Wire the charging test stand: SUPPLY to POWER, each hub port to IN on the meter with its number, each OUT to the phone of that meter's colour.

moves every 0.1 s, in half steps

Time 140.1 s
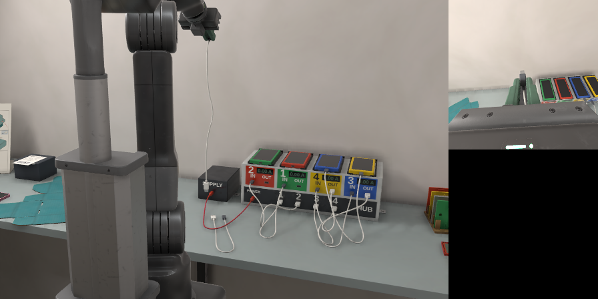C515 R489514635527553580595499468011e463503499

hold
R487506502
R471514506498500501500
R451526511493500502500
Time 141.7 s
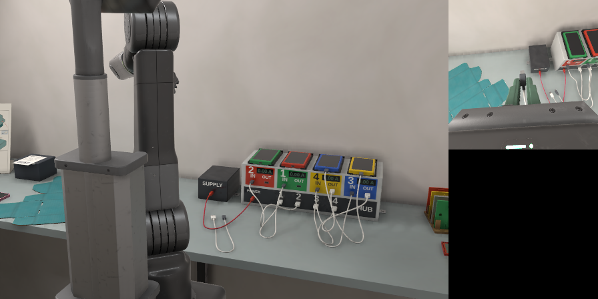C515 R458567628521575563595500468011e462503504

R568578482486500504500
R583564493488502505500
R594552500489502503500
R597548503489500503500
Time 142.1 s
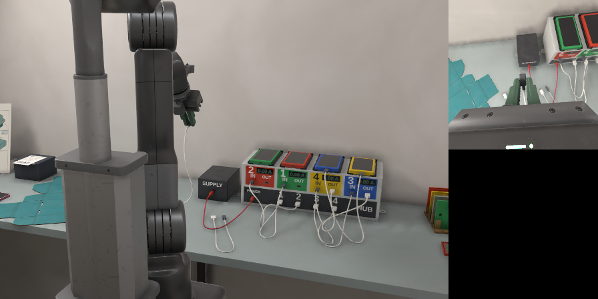C515 R476581627519581556595500468011e462503507

R598546505491500504500
R599546503491502504500
R597544503489502501500
R596544505489500501500
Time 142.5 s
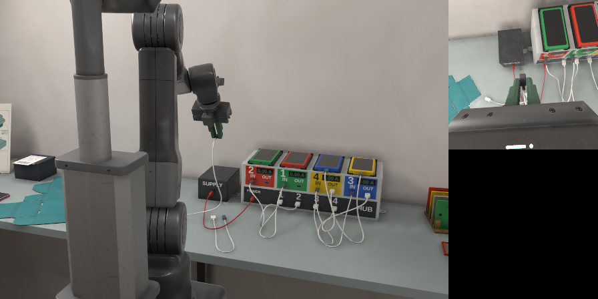C515 R495590628517585550595500468011e464504517

R596546505489500503500
R596546505491502504500
R592546506491502504500
R582550511491500502500
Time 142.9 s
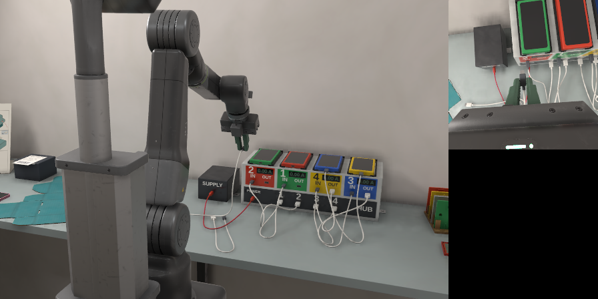C515 R518602630514589543594501467011e471507530

R567554519494500500500
R548556528496500501500
R533554530496500501500
R519544526
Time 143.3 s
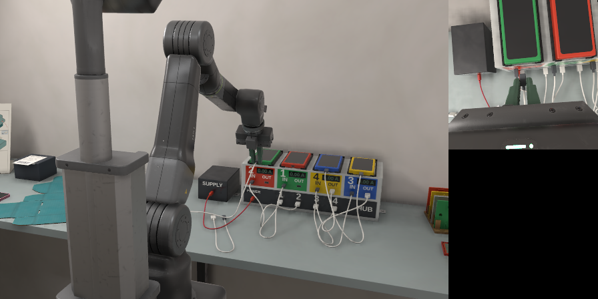C515 R529614636513591539595500467011e478512544

R509530519
R502512509
R499502502
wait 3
R499498498
R499496498
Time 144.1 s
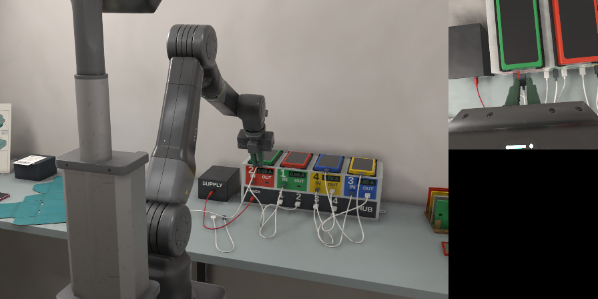C515 R529617638513591539595500467011e480515548

hold
R499496498
hold
hold
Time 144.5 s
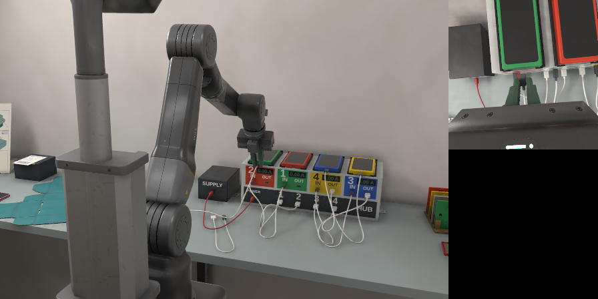C515 R529617638513591539595500467011e480514548

R500498500498498499500
R501498502496498501500
R503498511
R507500519
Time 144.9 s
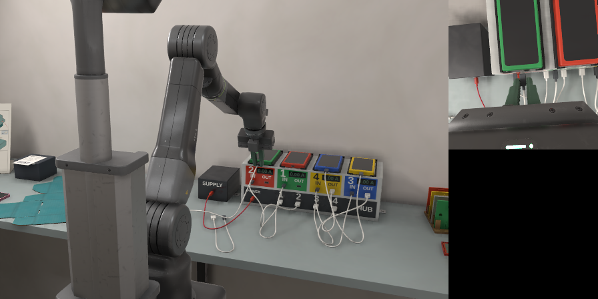C515 R530617639513592537595500468011e480515550

R508498523
R507498525
R507498521
hold
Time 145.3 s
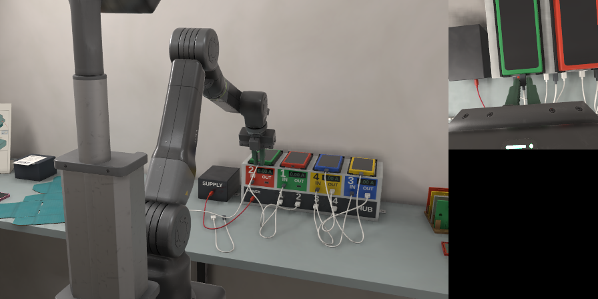C515 R530617641512593535595500468011e481517552

R502500509
R497500495
R498498493
R497498495
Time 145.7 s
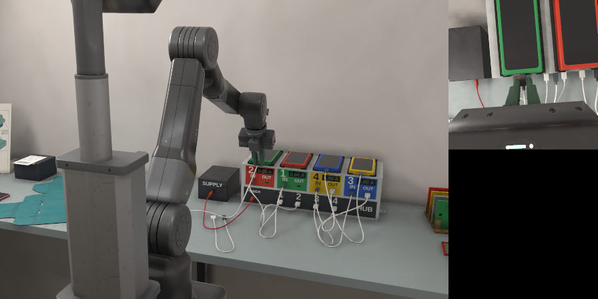C515 R530617640513592537595500468011e481516550

hold
hold
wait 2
R497498495
hold
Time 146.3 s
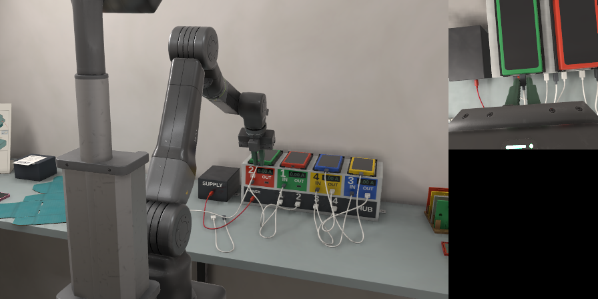C515 R530617640513592538595500468011e481516550

hold
R499498496498498499510
R499498496498498499508
R497498495500500500500
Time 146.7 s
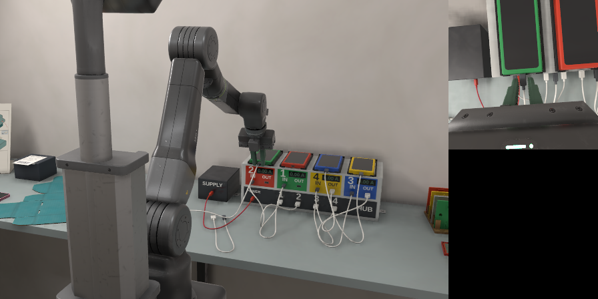C515 R530617640513592537595499469021e480516550

hold
R497490495
R496478491
R485470485502496501500
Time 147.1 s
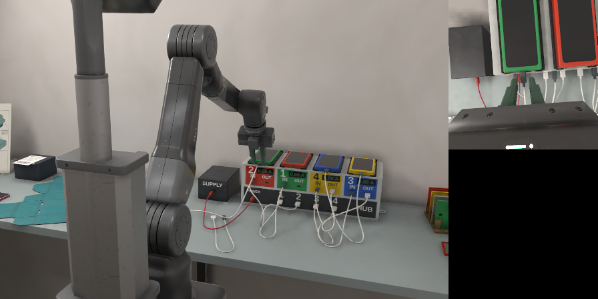C515 R529614639513592538595500469021e480515548

R467470484504486499500
R446482486505474497500
R424498491509464498500
R404508495513454499500
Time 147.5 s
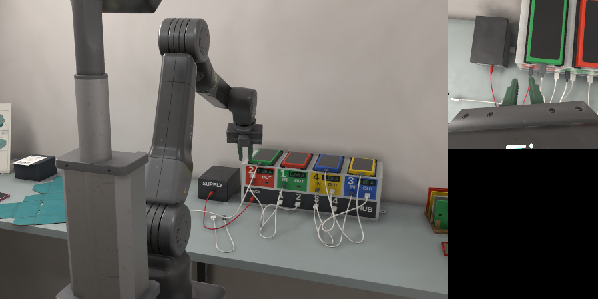C515 R516612637505589545600500491019e475511542

R390512493513446499500
R381512493514442502500
R379512492513442504500
R380512490515442506500
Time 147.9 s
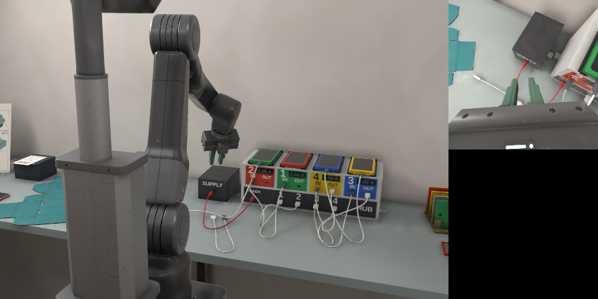C515 R490615635483584551595499533019e471509537

R378514490514440508500
R381520489512440508500
R382530489512438510500
R391546487511438512500
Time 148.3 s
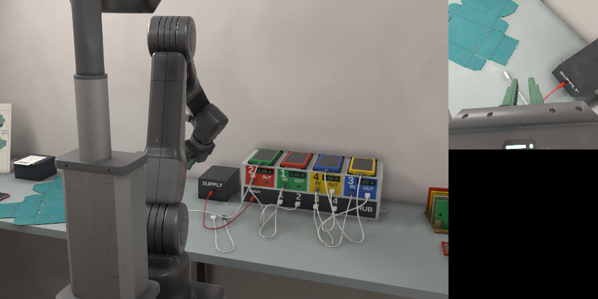C515 R465620633456578545571499571019e469510540

R407566490509438513500
R427580492506444514500
R450584494505452512500
R470574496504464509500
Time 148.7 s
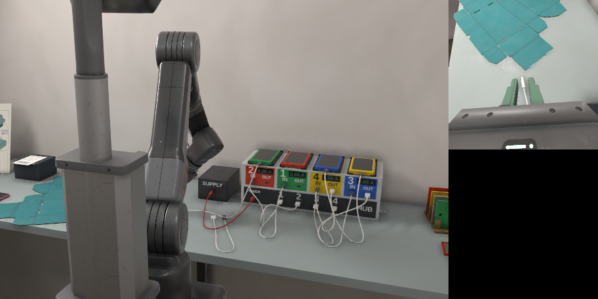C515 R451637632436572527539499592019e471519559

R485554496502478507500
R495532496501488504500
hold
hold
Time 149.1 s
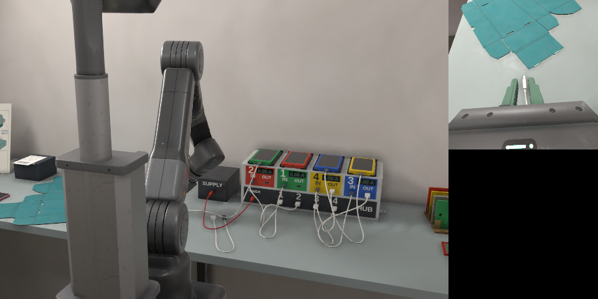C515 R449643632432570523531500595019e473525567

hold
hold
R501500498
R502500499
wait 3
R498510499
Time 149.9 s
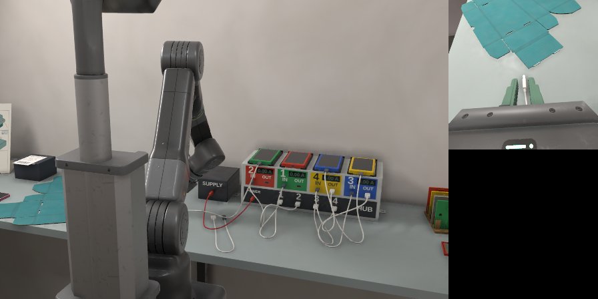C515 R450644632432570523531500595019e473525567

R496522501
R494534505
R493540504502498501500
R493536502
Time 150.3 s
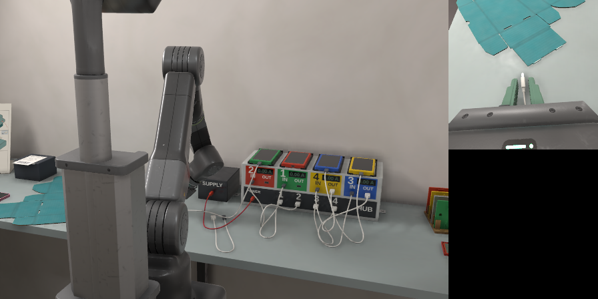C515 R448651633432569522531500595019e473530572

R494526500
R496512499
hold
hold
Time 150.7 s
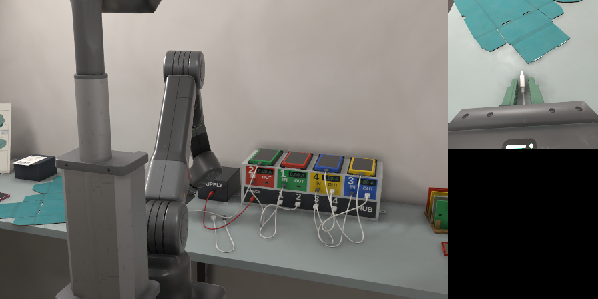C515 R448654633432569522530499595019e473532575

R501498498500500500481
hold
hold
hold
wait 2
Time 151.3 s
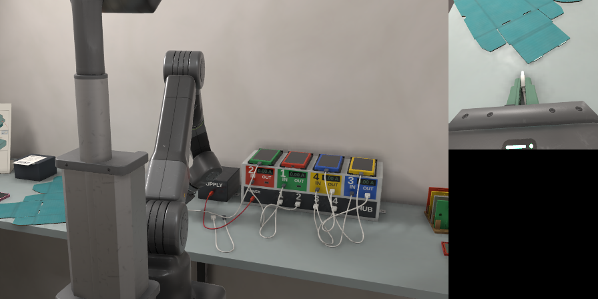C515 R448654633432569522530500595007e473532575

R501496498500502500500
R501486498499504498500
R501470498499506496500
R502446499498512493500
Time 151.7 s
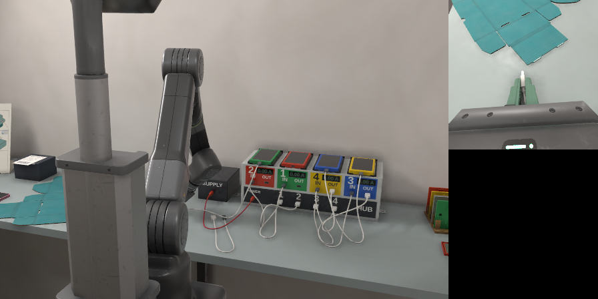C515 R448652633433570523532500595007e472529572

R509426498495520488500
R528416498490534483500
R548418493487546480500
R566434488485554479500
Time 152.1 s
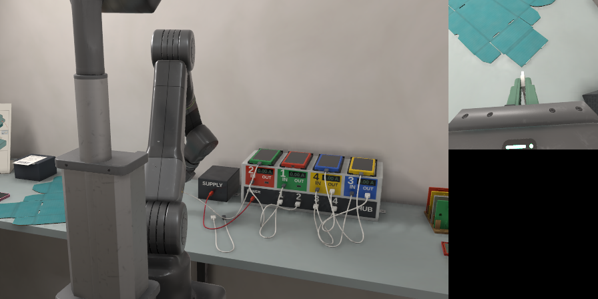C515 R452637633446578531551500586007e467516554

R577452485483558479500
R584462485479558479500
R584464483478560483500
R583466480477560485500
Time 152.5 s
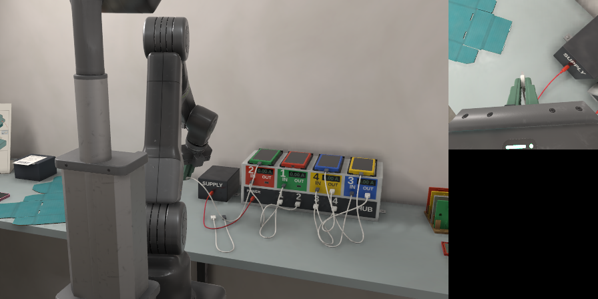C515 R469626630473589537582501557007e465510541

R585466479477560485500
R590466478480558482500
R596468478483556479500
R600474479490550470500
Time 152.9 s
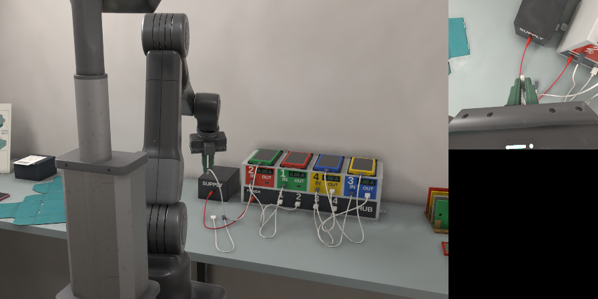C515 R490617625502596528599494512007e466508536

R604478480494542463500
R601482481496534455500
R601484483496526449500
R596486484494522448500
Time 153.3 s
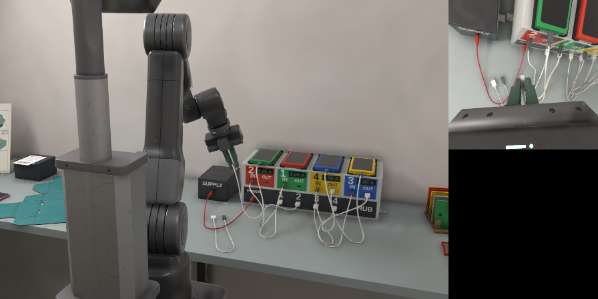C515 R512613621538590520592464487007e467509537

R594486483490520447500
R596490484489516445500
R598494486487510442500
R594500492488498440500
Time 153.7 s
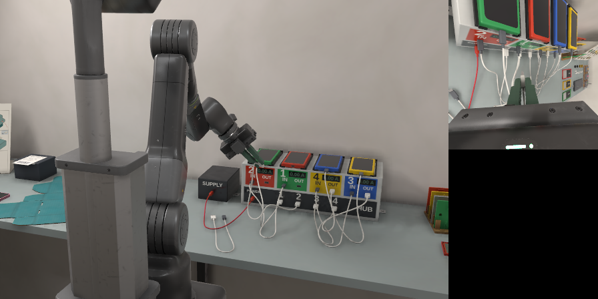C515 R532610618572569507569430481007e470513547

R587506500488484440500
R576514505491472443500
R566520511497464447500
R559524513498460448500
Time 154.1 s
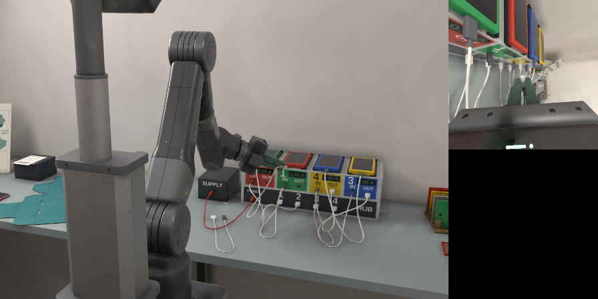C515 R549613620592534519535407495007e482520557

R554526514500458448500
R545534517500462456500
R536546521502470465500
R524544519502482478500
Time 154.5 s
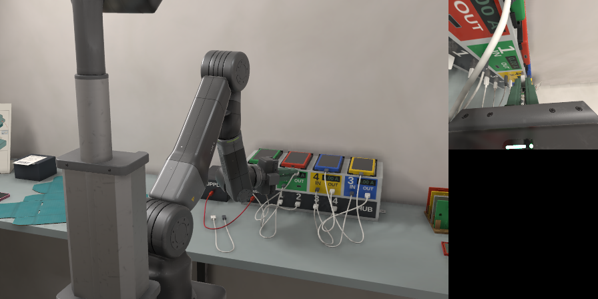C515 R559620624590504544504400500007e502533566

R511536513
R501518504
hold
hold
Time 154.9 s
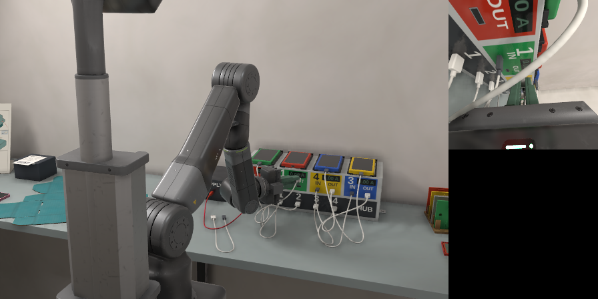C515 R561626626589500546500400500007e507539570

R500498500
hold
R498506499
R498516499502500499500
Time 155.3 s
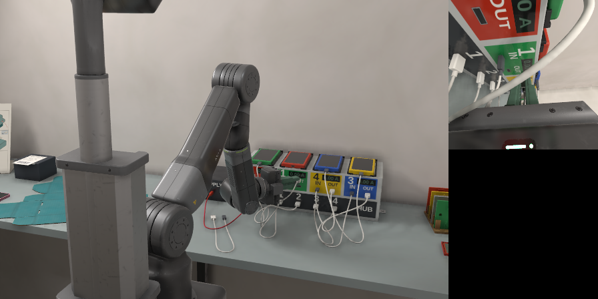C515 R561626626589500546500400500007e507539570

R499522502
R501524502503500497500
R500522500
R500520500502500499500
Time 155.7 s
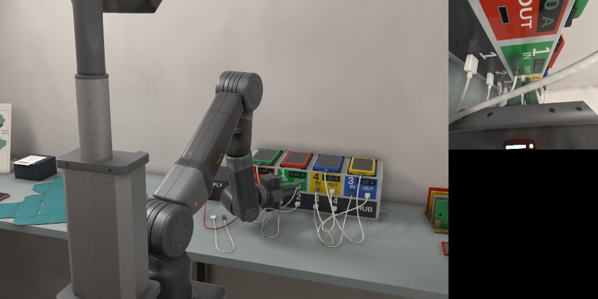C515 R561632627589498546499400498007e509545574

R500512500
R499504502
R502500513
R505500524
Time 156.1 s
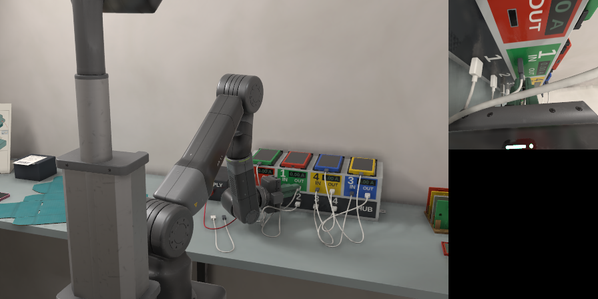C515 R562634629589498546499400497007e510547575

R508498529
R511498532
R510498530
hold
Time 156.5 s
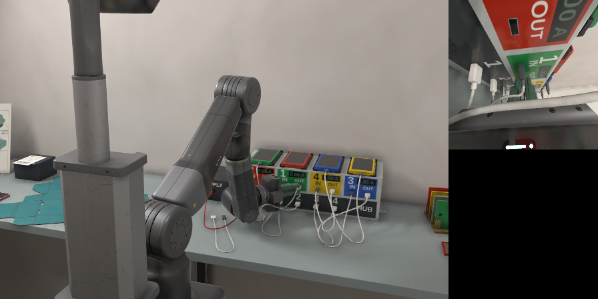C515 R562634630590498545499400497008e509548577

R506498516
R500498500
R499498496
hold
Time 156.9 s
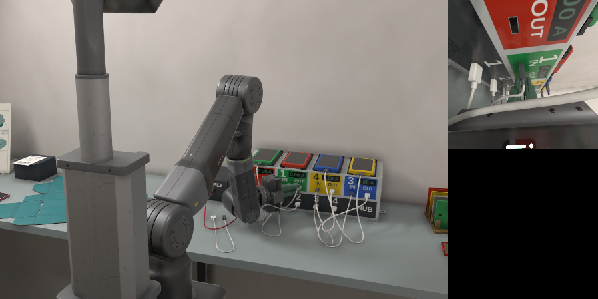C515 R562634630589497546498400497007e510548576

hold
R498498499500500500512
hold
hold
hold
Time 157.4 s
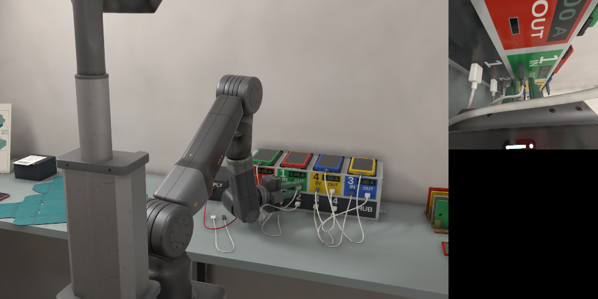C515 R562634630589497546498400497019e510548576

hold
R490498493
R476498489
R467492484
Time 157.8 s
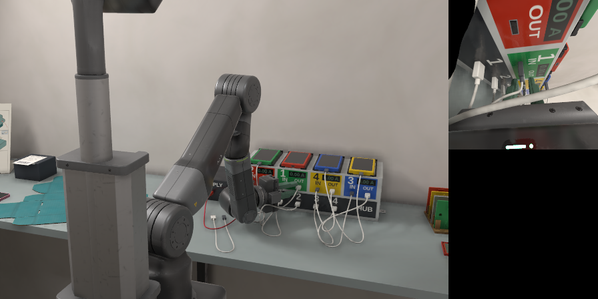C515 R559633629589497546498400497019e509547576

R462486479
R467466476
R474444480
R473432478498506508500
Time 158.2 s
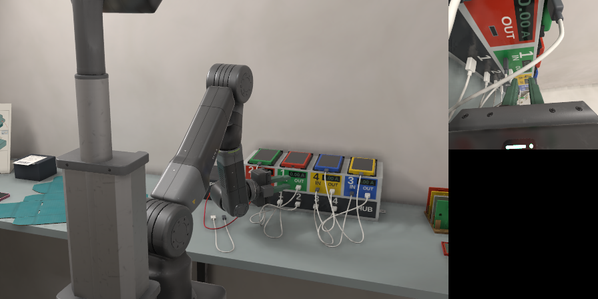C515 R553625624589498546499400498019e503540573

R466430474494512515500
R460448472490522526500
R458474473489532538500
R453488476489536547500
